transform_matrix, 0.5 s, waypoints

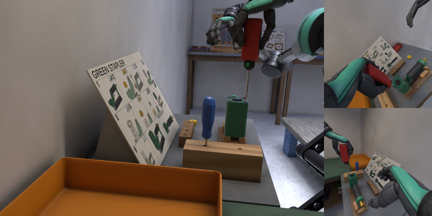R 421 -221 1095, 0 63 -78, 89 36 29, 74, tips 15 2 125, 21 91 125, 4 91 125, -12 92 122, -28 93 108. L 456 77 1120, 10 -6 -99, -84 53 -12, 36, tips 15 -18 124, 21 -69 125, 5 -68 125, -13 -63 121, -28 -65 109. Base. Camera 805 917 1186, -13 -95 -27, -99 13 2
right matrix: -0.463 0.886 0.004 0.421 0.690 0.358 0.629 -0.221 0.556 0.294 -0.777 1.095; gripper: 0.074; thumb: 0.015 0.002 0.125; index: 0.021 0.091 0.125; middle: 0.004 0.091 0.125; ring: -0.012 0.092 0.122; little: -0.028 0.093 0.108
left matrix: -0.529 -0.842 0.105 0.456 -0.848 0.526 -0.061 0.077 -0.003 -0.122 -0.993 1.120; gripper: 0.036; thumb: 0.015 -0.018 0.124; index: 0.021 -0.069 0.125; middle: 0.005 -0.068 0.125; ring: -0.013 -0.063 0.121; little: -0.028 -0.065 0.109
base: 0.000 0.000 0.000

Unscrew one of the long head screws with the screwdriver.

right thumb: 0.015 0.002 0.124; middle: 0.004 0.090 0.125; little: -0.028 0.094 0.107
left matrix: -0.530 -0.842 0.105 0.456 -0.848 0.526 -0.061 0.078 -0.004 -0.121 -0.993 1.108; gripper: 0.021; thumb: 0.016 -0.062 0.107; index: 0.020 -0.047 0.118; middle: 0.005 -0.052 0.119; ring: -0.012 -0.059 0.120
